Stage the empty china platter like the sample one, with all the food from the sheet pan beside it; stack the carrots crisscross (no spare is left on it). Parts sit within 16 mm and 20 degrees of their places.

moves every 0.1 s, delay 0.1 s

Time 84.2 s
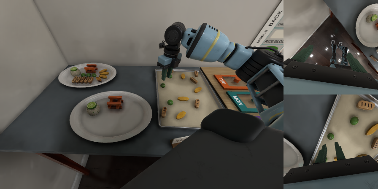C545 R532586369499600500582501557027e595545328 L411527249501600499584500554110e375509191 E468545

R545501525500518499500
R546500526500518500500
R545500526500518500500
R545500526500518500500
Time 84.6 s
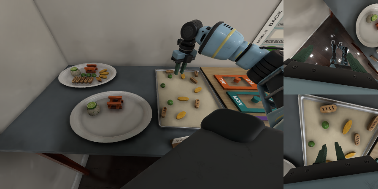C545 R552586381499600500595501532027e602544324 L411527249501600499584500554110e375509191 E468545

R545501525500517499500
R546501525500518499500e502496498
R545503526501518500500e498496502
R543505526501517500500e494498503
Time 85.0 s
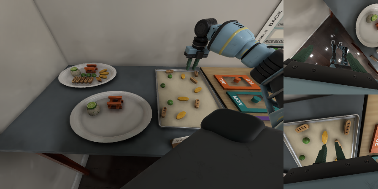C545 R572587392500600499600500505027e604543323 L411527249501600499584500554110e375509191 E468545

R536511521500515500500e491500505
R527513516500513499500
R514509509501507499500
hold
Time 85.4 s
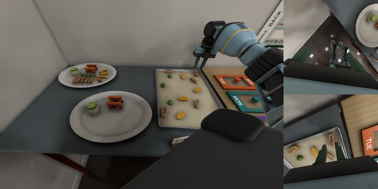C545 R586591401500600499599500483027e600543325 L411528249501600499584500554110e375509191 E468545

R500500500500500500500
hold
hold
hold
hold
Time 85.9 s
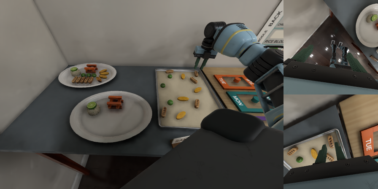C545 R587591401500600500599500483027e600543325 L411528249501600499584500554110e375509191 E468545

R499509499
R499519499501500500500
R500521500
R500517500
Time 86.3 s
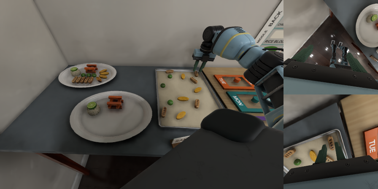C545 R586597401500600500599500483027e601545325 L411528249501600499584500554110e375509191 E468545

R500512500
R500508500
R500504500
hold
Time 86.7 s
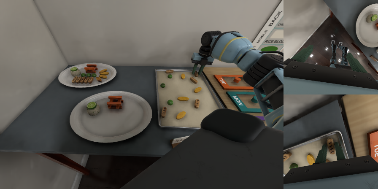C545 R587601401500600501599500483027e601547325 L411528249501600499584500554110e375509191 E468545

hold
R500500500500500500497
R500500500500500500496
hold
R500500500500500499497
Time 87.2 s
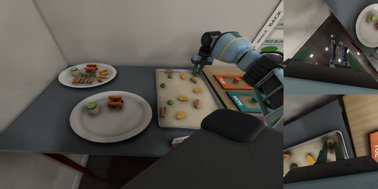C545 R586601401500600501599500483023e601547325 L411528249501600499584500554110e375509191 E468545

hold
R500500500500500500497
hold
hold
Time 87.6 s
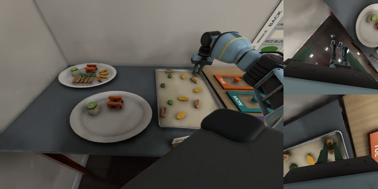C545 R586601401500600501599500483019e601547325 L411528249501600499584500554110e375509191 E468545

hold
hold
R500492499499500500500
R499483499
R493474496
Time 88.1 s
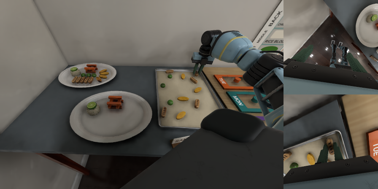C545 R586598401500600500599500483019e600546325 L411528249501600499584500554110e375509191 E468545

R486469491500499500500
R474472483
R462480475499499500500
R457489471499498500500e508497495
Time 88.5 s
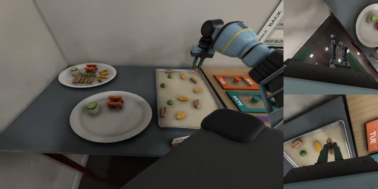C545 R578587395500600500599500484019e603544323 L411528249501600499584500554110e375509191 E468545

R455495471e505498497
R454499470500499500500e501499500
R453500470
R453500470500499501500
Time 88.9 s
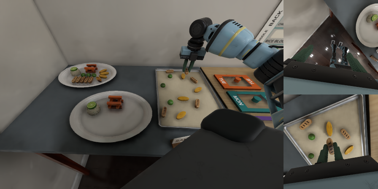C545 R558585382501600500599499486019e606543322 L411527249501600499584500554110e375509191 E468545

R454501470499498501500
R454500470
R454500470499499500500
R453500470500498500500
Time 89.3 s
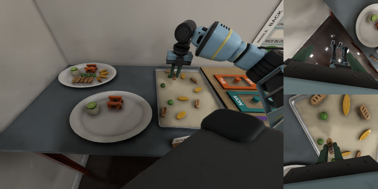C545 R538585368500600500599500488019e601544324 L411527249501600499584500554110e375509191 E468545

R454500470e478500511
R454500470500499501500
R454500471499498501500
R454501470
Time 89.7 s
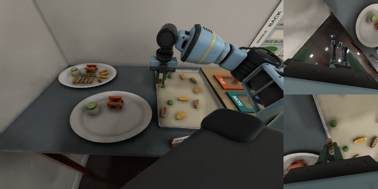C545 R518585355500600500600500490019e591545329 L411528250501600499584500554110e375509191 E468545

R454499470500499500500
R454499470500499500500e462500510
R454500470500498501500e461498508
R454500470
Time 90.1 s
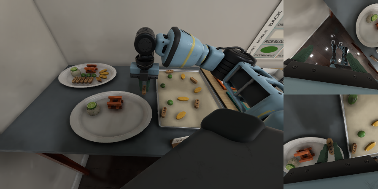C545 R498585341500600500600500492019e575546334 L411528249501600499584500554110e375509191 E468545

R454500470500499500500
R455500470500499500500
R454500470500498500500e454492499
R454500470e454485496
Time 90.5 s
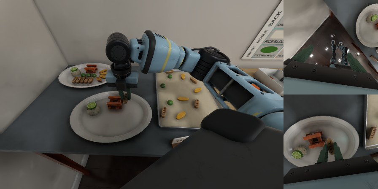C545 R478585328500600500600500494019e556547336 L411528249501600499584500554110e375509191 E468545

R455500470500499501500e454490493
R454501470500498501500e454496490
R456503471
R462504475500499500500
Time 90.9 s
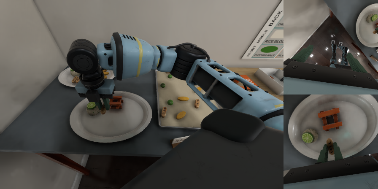C545 R458585314500600500600500497019e535542332 L411527249501600499584500554110e375509191 E468545

R471506481500499501500
R485505490
R496502497
hold
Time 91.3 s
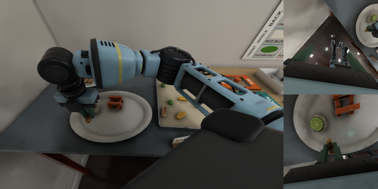C545 R448587307500600500600500498019e522543327 L411527249501600499584500554110e376509191 E468545

hold
R498512501
R497525501500499499500
R498528501
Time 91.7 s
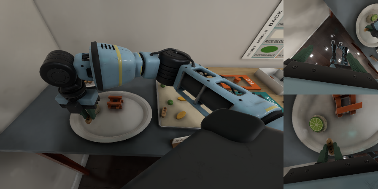C545 R448591308500600500600500498019e522544327 L411527249501600499584500554110e375509191 E468545

R499523500
R500517500
R501512500
R500506500e502500500
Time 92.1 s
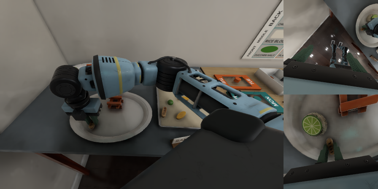C545 R447601308501600500600499499019e522550327 L411527249501600499584500554110e375509191 E468545

R500503500500500500511
hold
hold
hold
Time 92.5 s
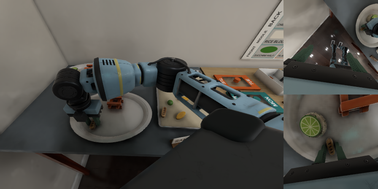C545 R447602308501600500600499499030e522550327 L411528250501600499584500554110e375509191 E468545

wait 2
R500491500500500501500
R501481501500500501534
R506473506
R513470513500499500500
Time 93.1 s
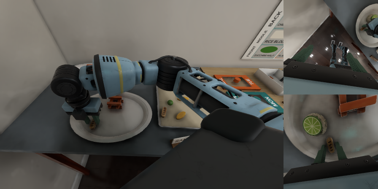C545 R447598308500600500600500499039e522549327 L411528249501600499584500554110e375509191 E468545

R524475523499498500500
R532484532500497500500e536490514
R537492536500497500500
R537496537500497500500
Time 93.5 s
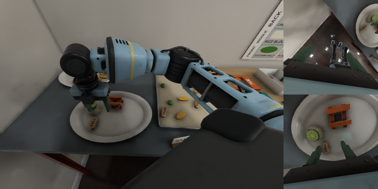C545 R457587318499600500600501501064e533543332 L411528249501600499584500554110e375509191 E468545

R537499537500497499500
R538501537500497499500
R538501537e538499503
R538500537500498500500e535497502
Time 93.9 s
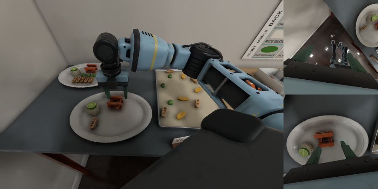C545 R473586334500600499600500506064e550543335 L411527249501600499584500554110e375509191 E468545

R537500536500497500500e534498500
R537502536500497500500e531500499
R537499538501498500500
R538501537500498499500
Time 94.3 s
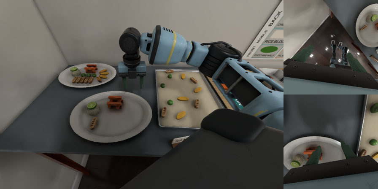C545 R489587350499600499600501510064e565543336 L411527249501600499584500554110e375509191 E468545

R538500537500497500500
R537501536500497500500
R537500536501497500500
R537500536e514496497
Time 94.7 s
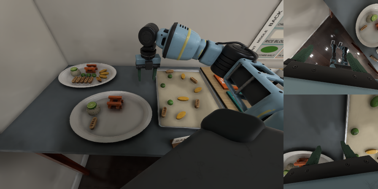C545 R506587367499600499599501514064e575543334 L411527249501600499584500554110e375509191 E468545

R538501537500498499500e511495497
R538501537500497499500e507496498
R537501537500497500500
R536500536501497500500
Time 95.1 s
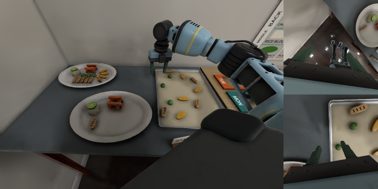C545 R522587383500600499598500518064e580542333 L411528249501600499584500554110e375509191 E468545

R537503536501497500500
R535506535
R529510529500498500500
R522513522500498499500
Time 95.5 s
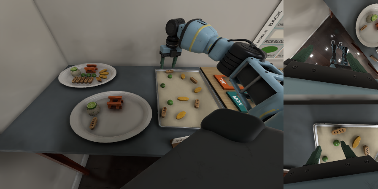C545 R538588399499600499598501521064e578542334 L411528249501600499584500554110e375509191 E468545

R512509512
R503503504501499500500
hold
hold
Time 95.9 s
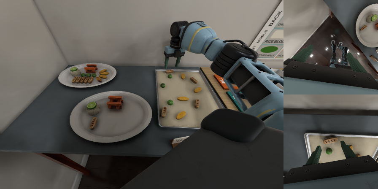C545 R544592405499600499597501524064e574542335 L411528249501600499584500554110e375509191 E468545

hold
hold
R499510501500500499500
R499519502
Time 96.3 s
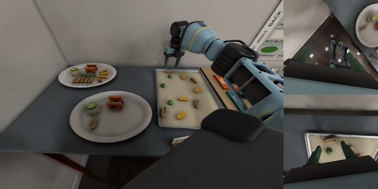C545 R544592405499600500597501524064e574542335 L411528249501600499584500554110e375509191 E468545

R499520502
R500516501
R500512500
R500508500
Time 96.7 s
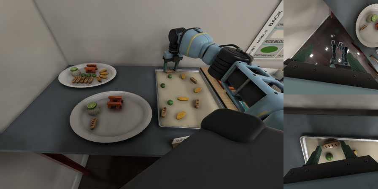C545 R544600406500600499597500524064e573546335 L411528249501600499584500554110e375509191 E468545

R500503500
hold
hold
R500500500500500500497
R500500500500500500496
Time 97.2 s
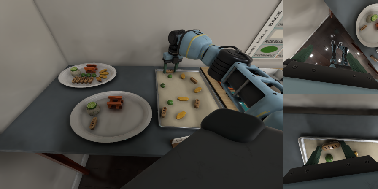C545 R544601406500600500597500524064e573547335 L411528249501600499584500554110e375509191 E468545

R500500500500500500497
hold
R500500500500500500497
hold
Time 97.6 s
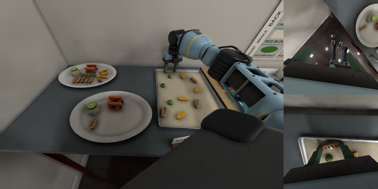C545 R544601406500600500597500524056e573547335 L411528249501600499584500554110e375509191 E468545

R500500500500500500497
hold
hold
R500488500
R499476499501500500500e504486501
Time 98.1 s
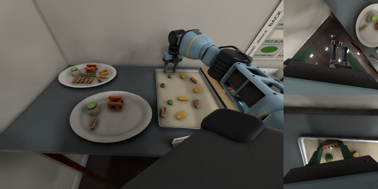C545 R544601406500600500597500524055e573547335 L411528249501600499584500554110e375509191 E468545

R494470493501496500500
R487471485500492500500
R477477476500489500500
R469485468500487500500
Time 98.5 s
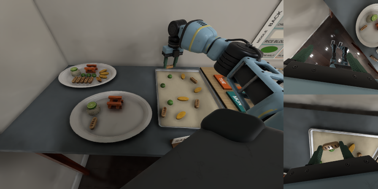C545 R538588400500600501594500534055e578541334 L411528249501600499584500554110e375509191 E468545

R466492464500486500500
R465497463500487500500e505500499
R464500462499487500500e500501500
R464501462499486500500e497501501
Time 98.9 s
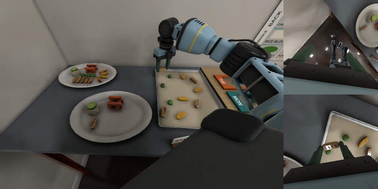C545 R525586385500600501587499550055e581541333 L411528249501600499584500554110e375509191 E468545

R465501462499486500500e494501502
R465500462499486500500e489501503
R465500463500486500500e487501503
R464501463500487500500e483501504
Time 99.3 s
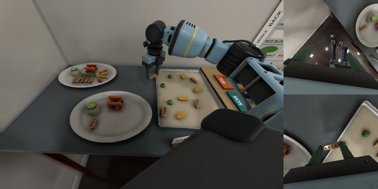C545 R510586368501600501574499567055e579542334 L411527249501600499584500554110e375509191 E468545

R465501463499487500500e481501504
R465500462499486500500
R465500462500486500500
R464501462500487500500
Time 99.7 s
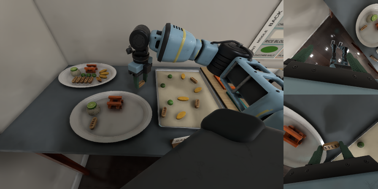C545 R495586352501600501558499581055e570542335 L411527249501600499584500554110e375509191 E468545

R464500463499487501500
R465500463499486501500e469498501
R465500462500486500500
R465500463500487500500
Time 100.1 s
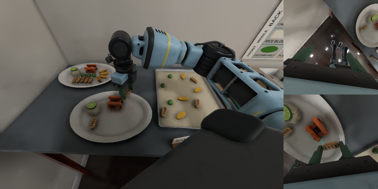C545 R479586335500600500540499592055e558542336 L411527249501600499584500554110e375509191 E468545

R465501463500487500500
R465503463500486500500
R466507463500486500500
R467512465499487500500e464503490
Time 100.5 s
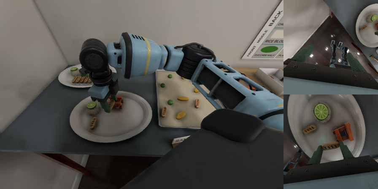C545 R464587318501600501520499598055e541543334 L411527249501600499584500554110e375509191 E468545

R474519473499489500500
R483521482500491501500
R492514491500494501500
R498504497
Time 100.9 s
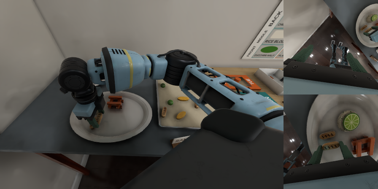C545 R455595308500600500505500600055e529546330 L411527249501600499584500554110e376509191 E468545

hold
R500500500
R500501500
R499506500
R499511499
